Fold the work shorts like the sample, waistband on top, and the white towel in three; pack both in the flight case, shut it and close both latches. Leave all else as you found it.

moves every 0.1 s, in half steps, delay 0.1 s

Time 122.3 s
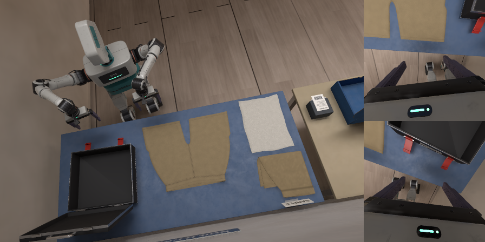C568 R311831377500600500407500463128e251781420 L409834407500600500407500463128e427780479

hold
B501500503
B502500510
B504500519
B507500528
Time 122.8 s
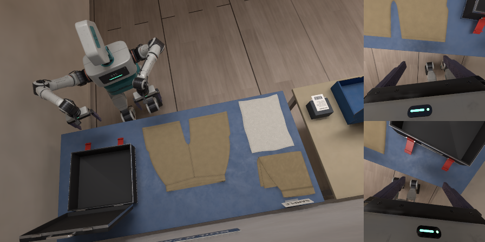C568 R315831376500600500408500460128e254781417 L413834409500600500408500460128e428780481

R502500500 L502500500 B510500537
B511501546
L502500502 B513501553
R502500502 B514501560
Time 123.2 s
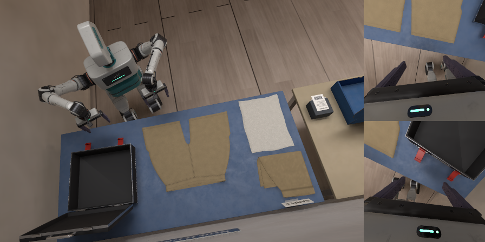C568 R335831371500600500415500448128e269781403 L427834417500600500415500448128e433780491

R502500500 B516501566
B517501570
B518501574
B518501577
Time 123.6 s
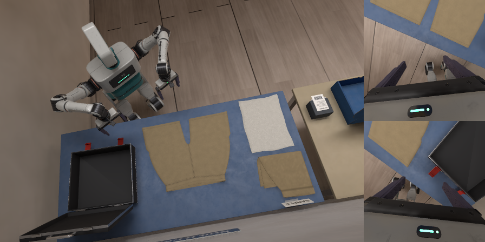C568 R371831370500600500430500428128e296781387 L449834437500600500430500428128e436780508

L500500502 B519501578
B519501578
B519502578
B518502576
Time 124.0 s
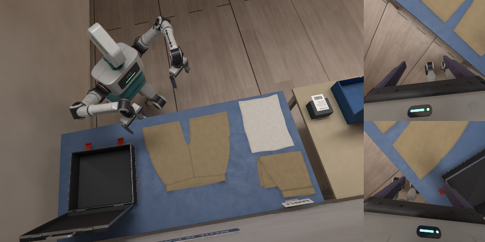C568 R402831376500600500447500415128e329781375 L464834458500600500447500415128e436780527

B518501573
R500500500 B517501569
L500500498 B515501564
B513501557
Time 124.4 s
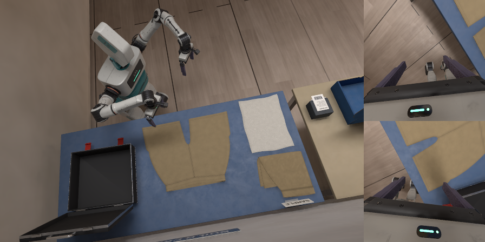C568 R431831389500600500466500406128e360781372 L474834483500600500467500406128e432780544

B512500550
B511500543
R500500498 L500500498 B508500534
R498500498 B506500525
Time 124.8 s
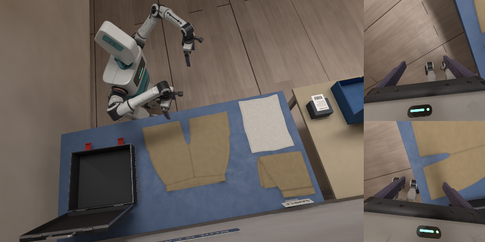C568 R449831400500600500480500402128e380781374 L478834499500600500481500402128e428780553

B504500516
L500500496
L500500498 B502500496
B504500485
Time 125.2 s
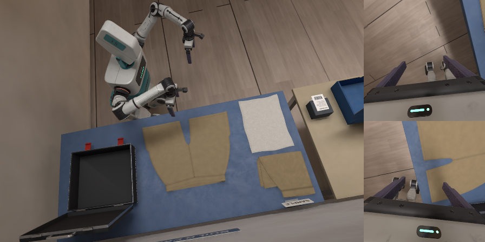C568 R451831401500600500482500402128e383781374 L478834501500600500482500402128e427780554

B508500474
R500500498 L502500498 B512500464
B515500454
R500502498 B517499445
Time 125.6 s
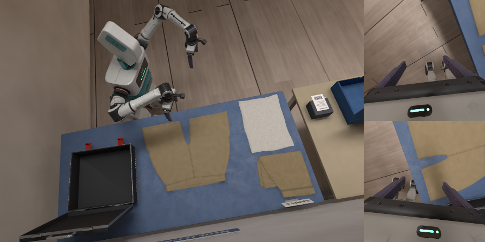C568 R445831388500600500469500405128e376781370 L485834483500600500469500405128e439780545

R498502498 L500500498 B519499438
B521499432
B523498428
B523498425
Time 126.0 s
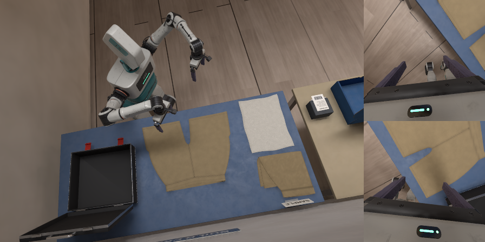C568 R432831367500600500450500414128e361781365 L492834451500600500450500414128e459780522

R500500498 L500500498 B523498424
B523498424
B523499426
B522499430
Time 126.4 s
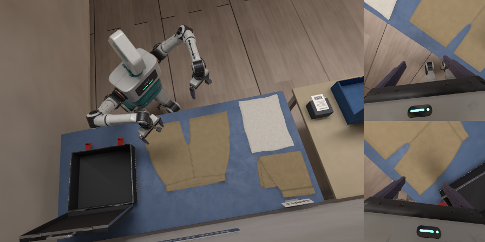C568 R415831351500600500433500426128e343781363 L491834421500600500433500426128e476780493

B520499436
B517499443
L500500502 B515499451
B512499461
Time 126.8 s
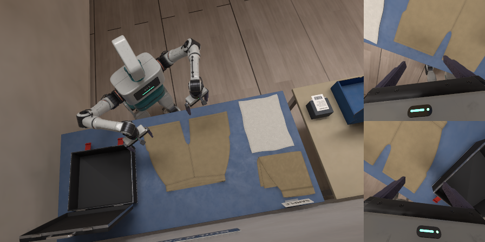C568 R398831340500600500421500439128e329781365 L485834395500600500421500439128e484780469

B509500471
R502498502 B506500481
B503500492
R502500500 L502500502
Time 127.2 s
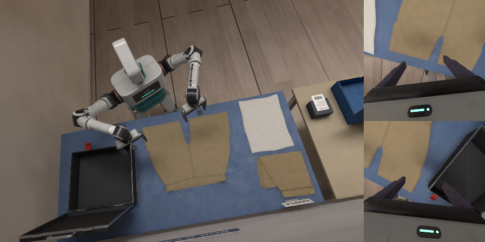C568 R392831336500600500417500444128e325781366 L483834386500600500417500444128e485780460

hold
hold
hold
R510506487498502498497 L488502500500502500500
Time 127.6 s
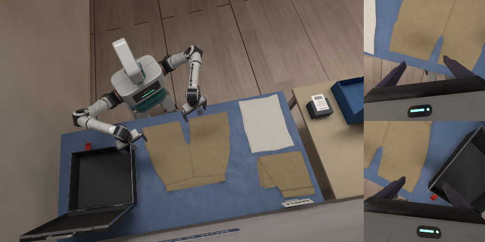C568 R393831336500600500417500444128e325781366 L483834386500600500417500444128e486780460

R523512473496504497500 L474506499500504500494
R531518462494504497500 L466508498500504500500
R535522455491504495500e524516481 L462510501500504500490
R540524451489506495490e526520479 L456512502500506500500
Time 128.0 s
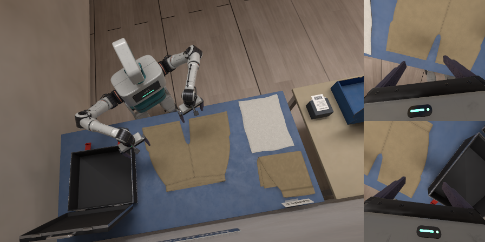C568 R399835329502600496415500447125e330783362 L476836386500600500415500447118e485779460

R544526446487508494484e532516484 L447514499500506500495
R549530439485508494500e537512487 L441518499500508500500e497504490
R550532435485508492493 L437520500500508502494e500506486
R552532435485508492500e536526479 L435522498500508502500
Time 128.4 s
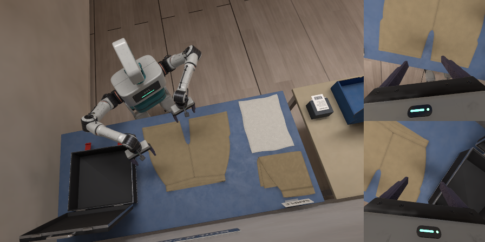C568 R409841315506599486412499452102e339787359 L463839387500600500413500451107e483779459

R552534435485510492493e536532479 L433524496500510500494
R549534437483510490500 L433524496500510500500
R547534444483510490492 L433526498500508502494
R542532448483510492500 L433528498500508502500
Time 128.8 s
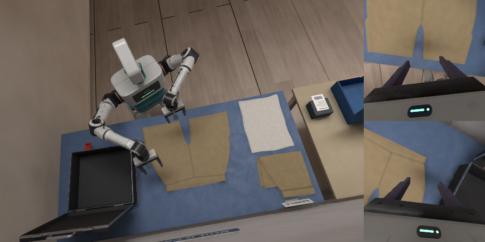C568 R420849302510596474409499459087e347793355 L448845386501600500409501458095e479778454

R538532453483510492493 L435528496500510502494
R533532460483508490500 L435530496500510500500
R530532466485508490497 L437530496500508500494e473496475
R525532473489508493500 L437530496500508502500e471496475
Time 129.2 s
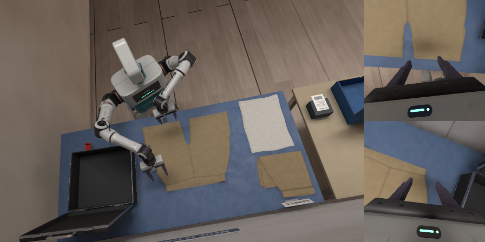C568 R427856292514591462406500466077e352796353 L434852386501600501407501464083e474778448

R523532477492504497497 L439530496498510502495
R522534479492502499500 L441532495498510500500
R520532479492504497497e515526490 L441532495500508500496
R518532482494504497500 L441534493500508502500
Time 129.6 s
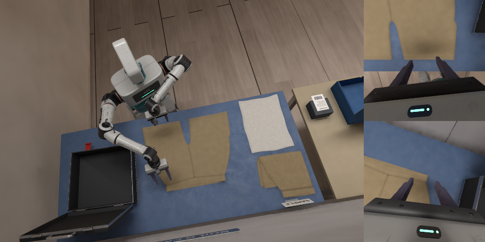C568 R432863287514589456405499469071e356801352 L420859385501600500404501471074e467778442

R518532482494504497497 L441536493500508502496
R518530484492502497500 L445538495500506500500e462508470
R514530486492502499497 L445540493500506500497e460508473
R513530488494504499500 L447542493498506500500
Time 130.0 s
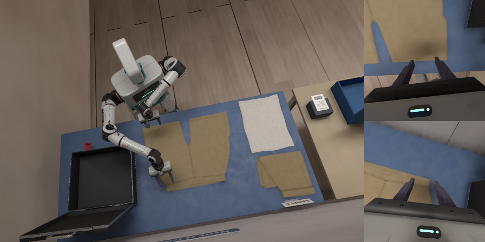C568 R436870284514586451404499471065e360805351 L407867384501600501403501476067e458781435

R513530488494504497500 L451540494498506502497
R509526491 L455536496500506502500e478524470
R505522495496502499500e501516494 L461532495500506500500e488532467
Re498510496 L477520497e510538470
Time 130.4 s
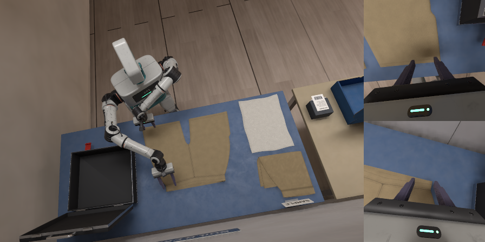C568 R438876282514584447404500474065e362808350 L397876383500600500402501481064e452786428

R500502498498500498497 L494506499e529542476
Le533544478
Le531548478
Le527552476
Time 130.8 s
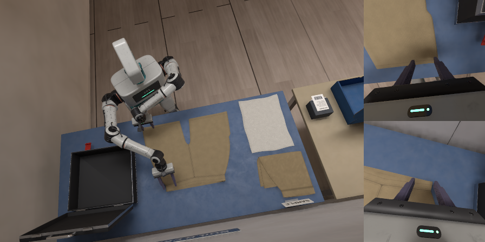C568 R438877281515583446403500474062e361808350 L396876382500600500402500481064e459796423

R502504500 L494506499500502500497e516546480
R502512500498502500500 L484516498
R502516498 L475524497500504500500
R500514498498502498500 L475522497
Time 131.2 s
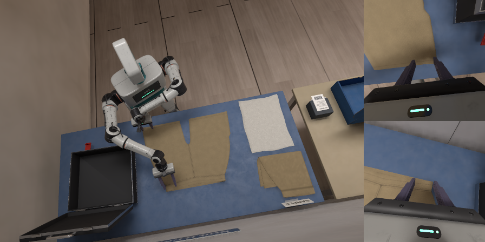C568 R438879281514583445403500475062e362809350 L393879382500600500402500483061e458803419

R500510498498502498497 L484516498500502500500
R500504500498500500500
hold
L500500500
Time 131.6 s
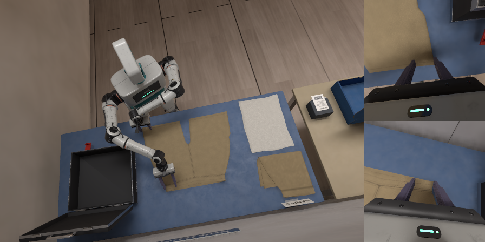C568 R438880281514582444403500475059e362809350 L391881382500600500401500483061e456804418

hold
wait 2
R500504500 L498504500
R498510498 L498510500
R498516498 L498516500
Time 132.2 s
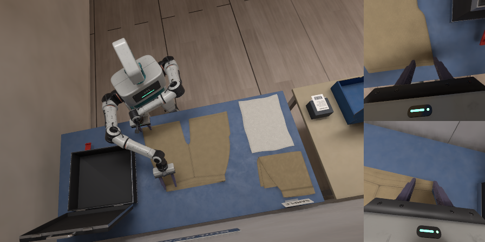C568 R438881281514582444403500475059e362810350 L391883382500600500401500483061e456805417

R498518498 L500518500
R498520500 L500518500
R498520500 L498520498
R498520500e495518493 L498520498
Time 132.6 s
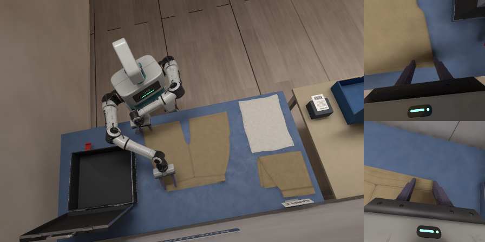C568 R438885281514582444403500475059e362811349 L391887382500600500401500484061e456807416

R498518498e493520491 L498518500
R498516498e495516493 L498514500
R498512500e495514495 L500512500
L500508500500500500497
